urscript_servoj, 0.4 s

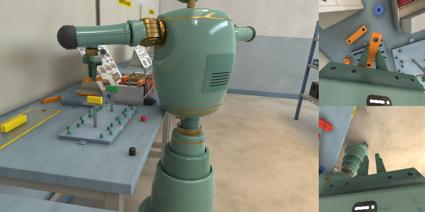R joints 118 87 -98 130 144 -125 88, 328 -377 230, -1 0 -100, -1 -100 0, 20. L joints 74 76 -72 122 117 -107 -2, 386 354 123, 1 0 -100, -99 -16 -1, 21. Torso joints 343. Base. Camera -837 868 397, 75 -59 -30, -61 -79 5
servoj([2.0572, 1.5199, -1.7029, 2.2693, 2.5067, -2.1745, 1.5297]) # right
rq_move(208) # right
servoj([1.2859, 1.3223, -1.2640, 2.1215, 2.0378, -1.8758, -0.0279]) # left
rq_move(206) # left
set_torso([0.343])
set_base([0.000, 0.000, 0.0000])

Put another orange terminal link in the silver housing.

servoj([2.0559, 1.5208, -1.7036, 2.2684, 2.5040, -2.1716, 1.5262]) # right
servoj([1.4886, 1.0493, -1.3955, 2.2275, 2.1527, -1.9945, 0.6186]) # left
rq_move(232) # left
set_base([0.000, 0.000, -0.0006])
